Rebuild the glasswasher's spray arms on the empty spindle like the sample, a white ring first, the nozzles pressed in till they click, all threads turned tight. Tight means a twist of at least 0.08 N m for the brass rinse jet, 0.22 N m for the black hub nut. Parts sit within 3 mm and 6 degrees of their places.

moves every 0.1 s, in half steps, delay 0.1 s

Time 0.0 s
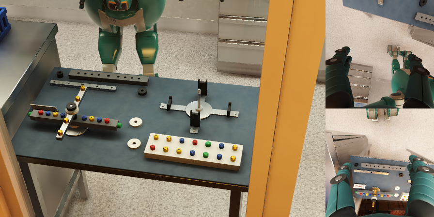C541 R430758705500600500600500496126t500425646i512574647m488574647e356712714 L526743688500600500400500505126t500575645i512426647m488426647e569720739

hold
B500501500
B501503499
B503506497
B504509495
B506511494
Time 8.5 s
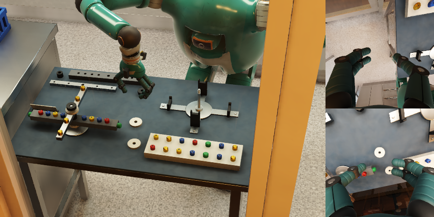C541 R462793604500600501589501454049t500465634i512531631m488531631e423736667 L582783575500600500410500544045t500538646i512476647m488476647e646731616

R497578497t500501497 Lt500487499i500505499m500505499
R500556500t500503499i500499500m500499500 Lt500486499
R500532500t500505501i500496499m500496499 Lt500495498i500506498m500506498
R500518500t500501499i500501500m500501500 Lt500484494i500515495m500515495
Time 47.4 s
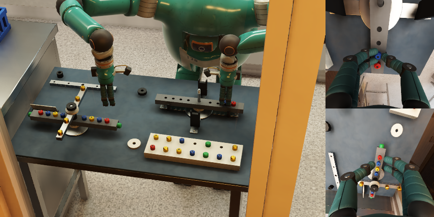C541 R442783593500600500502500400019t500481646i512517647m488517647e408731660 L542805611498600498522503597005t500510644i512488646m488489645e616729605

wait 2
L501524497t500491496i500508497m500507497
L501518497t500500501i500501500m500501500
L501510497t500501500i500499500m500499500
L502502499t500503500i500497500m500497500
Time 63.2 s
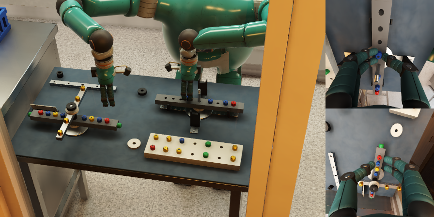C541 R442783593500600500502500400019t500481646i512517647m488517647e408731660 L509803619498600496522504597006t500512645i512488646m488489646e580726600

hold
hold
L500508500t500489495i500510496m500508496
L500514500t500482491i500515493m500514494
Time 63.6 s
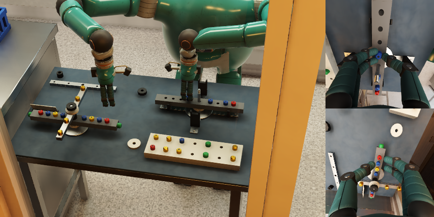C541 R442783593500600500502500400019t500481646i512517647m488517647e408731660 L509803619498600496522504597006t500512645i512488646m488490646e580727600

L502518499t500481491i500516493m500514494
L502520499e497504499
L502522499
L499524498
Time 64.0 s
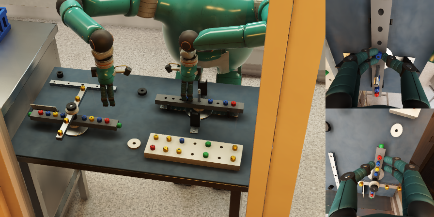C541 R442783593500600500502500400019t500481646i512517647m488517647e408731660 L509805619498600496522504597005t500511644i512489646m488490645e580727600

L501526497
L501530497
L501530497
hold
L501530497
hold
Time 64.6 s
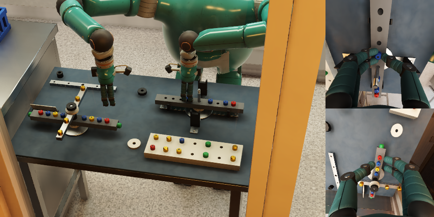C541 R442783593500600500502500400019t500481646i512517647m488517647e408731660 L509805619498600496522504597004t500510643i512489646m488490645e580727600

R502502495 Lt500487494i500512496m500511496
R517498481500496500500 L501524497t500495498i500504499m500504499
R537496466500494500500 L501516497t500501500i500499500m500499500
R560496447500490500500 L501510497t500502500i500498500m500498500
R577498435500488500500 L502500499t500503500i500497500m500496500
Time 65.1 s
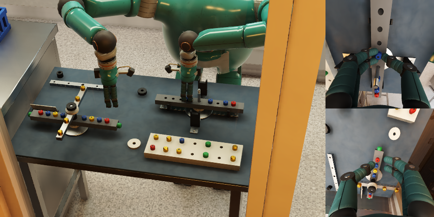C541 R448782588500600500505500400019t500481646i512517647m488517647e414731652 L509805619498600497522504597006t500512643i512488646m488489645e580727600

R583500428500486500500e571498426 L502482499i500497500
R584506430500486500500e577500430 L503458497
R577526437498486501500e575510435 L513434489500496500500m500498500
R570550441498486501500 L527422475501490502500t500502502i500498501m500497501
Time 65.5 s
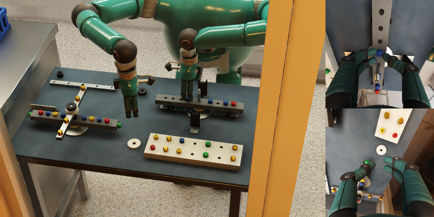C541 R466783574500600501515501401019t500481646i512517647m488517647e430732637 L509799619499600497522504597012t500514643i512485646m488486645e582723602

R554574454498486501500 L547428458501488502500t500503502
R536588470500486500500 L564444446500488500500
R519578483500488500500 L574460438499488498500t500502500e583490513
R508558493497492499500 L576472433500490500500t500502500i500499500m500499500e582496516
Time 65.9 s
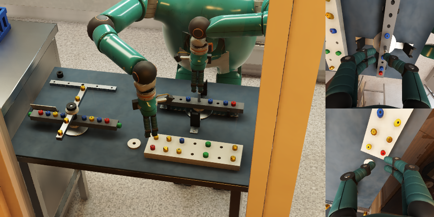C541 R476799565500600501525501403019t500481646i512517647m488517647e438741630 L520785609498600497514504599017t500517645i512483647m488483646e599719604

R502534499 L580482432500490500500e579506514
R500518500500498500500 L582490431500488500500e576512516
R500508500 L582496431500488500500e570514518
R500506500 L581500429502488499500e562514519
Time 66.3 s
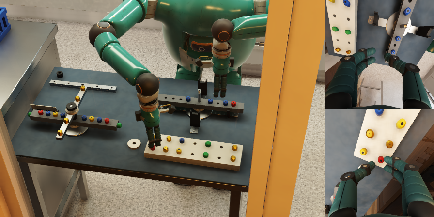C541 R477806565500600500528500404019t500481646i512517647m488517647e438744629 L538781594498600497505504600019t500518645i512483647m488483646e616721608

L579500430499488498500
L580502432499488498500
L580500432500490500500
L581500429500490500500
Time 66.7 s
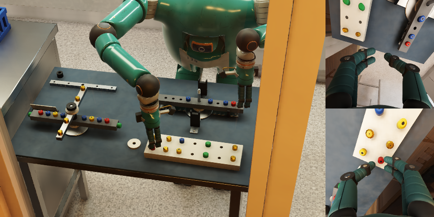C541 R477806565500600500528500404019t500481646i512517647m488517647e438744629 L555781579498600497497503600019t500519645i512483647m488483646e627725612

L581502429500488500500
L578504432500488500500e524506513
L565504443497490499500e516504509
L547504460497494499500
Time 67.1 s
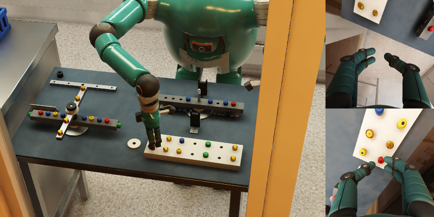C541 R477806565500600500528500404019t500481646i512517647m488517647e438744629 L572782564498600497488502599019t500519645i512483647m488483646e632727614

L524504479
L508500493
hold
hold
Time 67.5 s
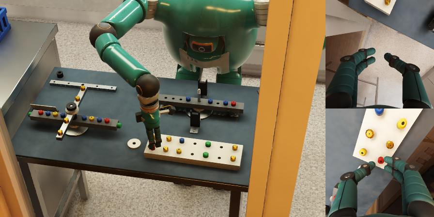C541 R477806565500600500528500404019t500481646i512517647m488517647e438744629 L577782560498600497487503599019t500519645i512483647m488483646e633728614

hold
hold
R500516500
R500528500t500505500i500495500m500496500
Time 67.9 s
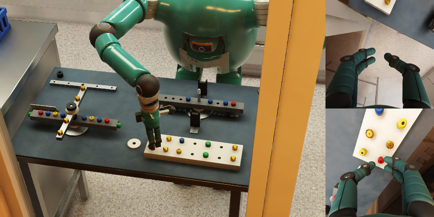C541 R477807565500600500528500404019t500481646i512517647m488517647e438744629 L577782560498600496487503599019t500519645i512483647m488483646e633728614

R500526500t500506500m500495500
R499512498t500506500i500494500m500495500
R500504500t500506500i500494500m500495500
Rt500501500i500499500m500495500
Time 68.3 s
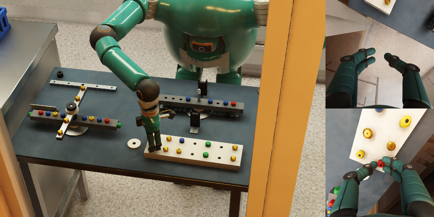C541 R477811565500600500528500404009t500487646i512513647m488513647e438746629 L577782560498600496487503599019t500519645i512483647m488483646e633728614

Rt500504498i500497499m500497499
Rt500508496i500494497m500495497
R500498500t500512494i500491496m500493496
R501484502m500492496
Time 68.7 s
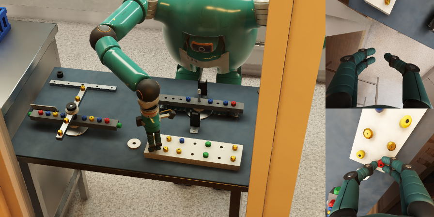C541 R477811565500600500528500404007t500488645i512511647m488512646e438746629 L577782560498600496487503599019t500519645i512483647m488483646e633728614

R501466508498504501500e494474506
R508456533498512501500
R514456563500518500500t500510496
R521468588500522500500
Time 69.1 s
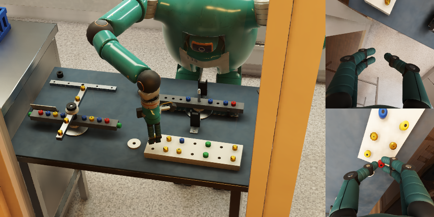C541 R478803572500600499521499402006t500488645i512511647m488512646e433740633 L577782560498600496487503599019t500519645i512483647m488483646e633728614

R523482600500524500500e452474538
R524492604500524500500e460476536
R524496604502524499500e465478534 L500500500
R524500604501526497500
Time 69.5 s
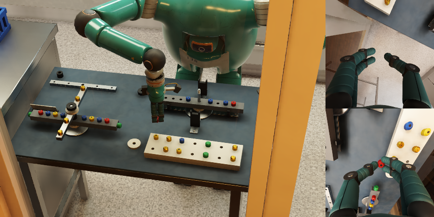C541 R483800594499600498503499400006t500488645i512511647m488512646e424735640 L577782560498600496487503599019t500519645i512483647m488483646e633727615

R524502604502526499500
R525502601500524500500
R523502596500522500500
R517502579502518499500e489484517
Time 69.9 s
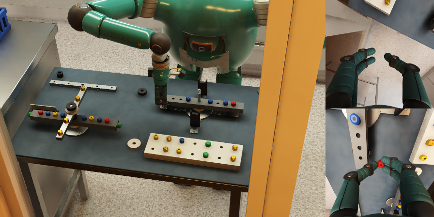C541 R488800615499600498486498401006t500488645i512511647m488512646e419733646 L577782560498600496487503599019t500519645i512483647m488483646e633727614

R514504557502514499500
R509506531
R503506514502504499500
R501506504
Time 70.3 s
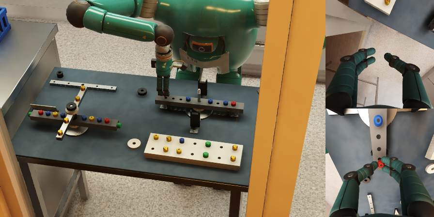C541 R489801624499600498479498402006t500488645i512511647m488512646e419731647 L577782560498600496487503599019t500519645i512483647m488483646e633728614

R500504500
hold
hold
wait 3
R501504502497500499500
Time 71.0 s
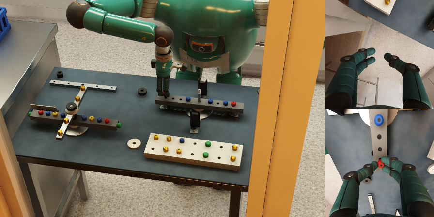C541 R489802624500600499478499402006t500488645i512511647m488512646e419731647 L577782560498600496487503599019t500519645i512483647m488483646e633728614

R503508503496500499500
R503510501
R502508499
R500508500
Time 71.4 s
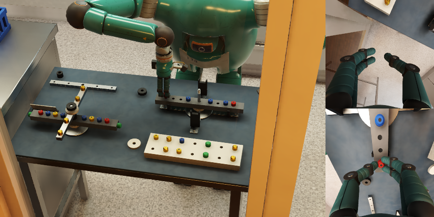C541 R490803624500600497478497402006t500488645i512511647m488512646e419732646 L577782560498600496487503599019t500519645i512483647m488483646e633728614

R500508500
hold
hold
hold
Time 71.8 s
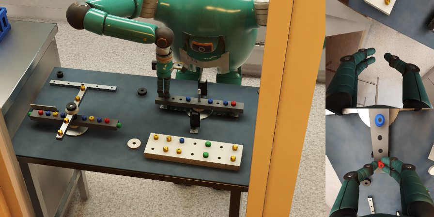C541 R490804624500600497478497402006t500488645i512511646m488512646e419732646 L577782560498600496487503599019t500519645i512483647m488483646e633728614

R498510501t500516493i500487495m500488496
R498514501t500520490i500484493m500485494
R500516500500500500500m500484494
R500520500i500484493
R498524501
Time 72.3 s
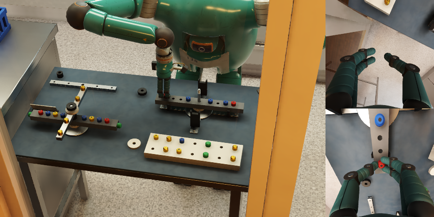C541 R490804624500600496479496402004t500489644i512510646m488512646e419733646 L577782561498600496487503599019t500519645i512483647m488483646e633728614

R498526501
R498530501
R497530499
R497530499
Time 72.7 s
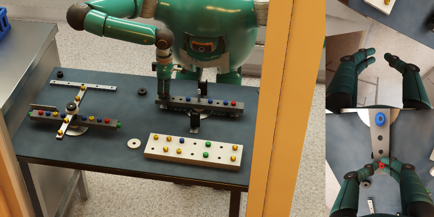C541 R490806624500600496479496402003t500490644i512509646m488512646e418734646 L577782561498600496487504599019t500519645i512483647m488483646e633728614

L499502496
hold
hold
R499524498t500514494i500489496m500488496
R499516498t500505498i500496499m500496499
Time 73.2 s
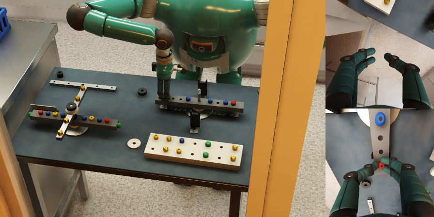C541 R490806624500600496479496402003t500490644i512509646m488512646e418734646 L577782561498600496487503599019t500519645i512483647m488483646e633728614

R500510500t500499500i500501500m500501500
R498502501t500498500i500502500m500502500
R498488501t500497500i500503500m500503500
R501472496t500497500i500503500m500503500
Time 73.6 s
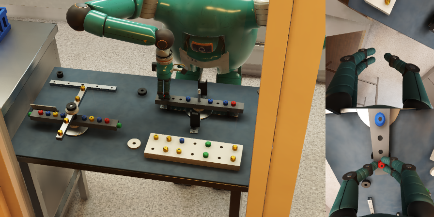C541 R490805624500600497479497402009t500487644i512512646m488515646e418733646 L577782560498600496487503599019t500519645i512483647m488483646e633728614

R506468475
R511478452t500498500i500504500
R516486426502502499500t500497501e534494471
R521492408
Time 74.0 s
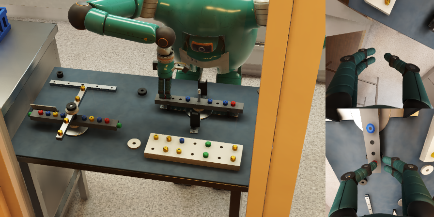C541 R492799614500600497478497403014t500484644i512516646m488517646e422732643 L577782560498600496487503599019t500519645i512483647m488483646e633728614

R522496401t500497501
R521500397502500499500
R521502397i500501500
R522504399500502500500
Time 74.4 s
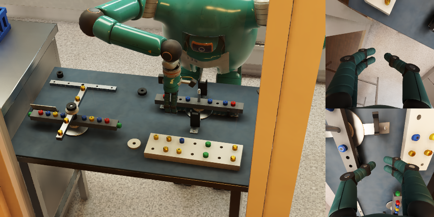C541 R497799593501600499478500403018t500482645i512517646m488517646e433735634 L577782560498600496487503599019t500519645i512483647m488483646e633728614

R520510402e565512462
R521516408500502500500
R515522429
R510526456
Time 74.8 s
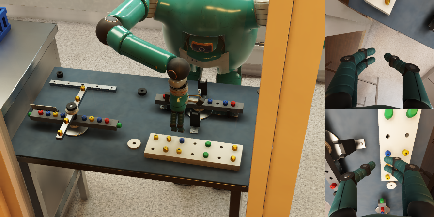C541 R501802576500600501476501403018t500482645i512517646m488517646e445737628 L577782560498600496487503599019t500519645i512483647m488483646e633728614

R503522478
R502516493
R499508498
R500504500
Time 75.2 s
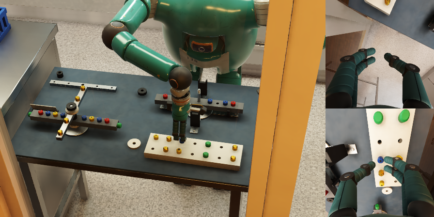C541 R502806571500600500476500403018t500482645i512517646m488517646e449741625 L577782560498600496487503599019t500519645i512483647m488483646e633728614

hold
hold
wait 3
R501514502
R501528502503500501500t500503500i500497500m500497500
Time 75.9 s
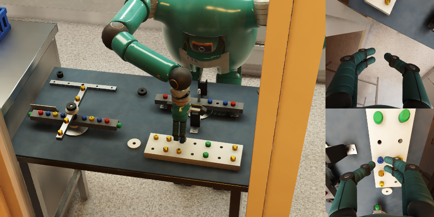C541 R502807571500600499476500403018t500482645i512517646m488517646e449742625 L577782560498600496487503599019t500519645i512483647m488483646e633728614

R500526500t500504500i500496500m500496500
R500512500
R500504500t500504500i500496500m500496500
Rt500504500i500496500m500496500
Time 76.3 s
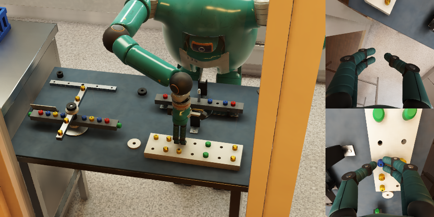C541 R502811572500600501476501403010t500486645i512514646m488513646e450744625 L577782560498600496487503599019t500519645i512483647m488483646e633728614

Rt500504500i500496500m500496500
Rt500501500i500499500m500499500
Rt500505497i500497498m500497498
Rt500509496i500494497m500494497
R500498500t500510496i500492497m500493497
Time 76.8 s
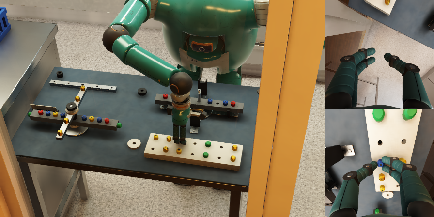C541 R502811572500600501476501403007t500487645i512512646m488512646e450744625 L577782560498600496487503599019t500519645i512483647m488483646e633728614

R501482502
R499464509t500509496m500493497
R496454537
R493456570e451460528
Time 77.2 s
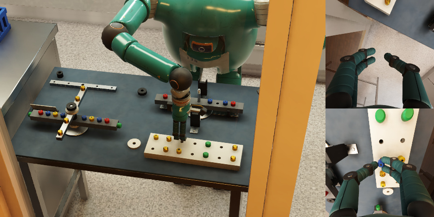C541 R502804575500600501476500403006t500488645i512512646m488511646e447740626 L577782560498600496487503599019t500519645i512483647m488483646e633728614

R490468593498498501500e442462533
R490482605e441472536
R489492608e443478537
R488498610
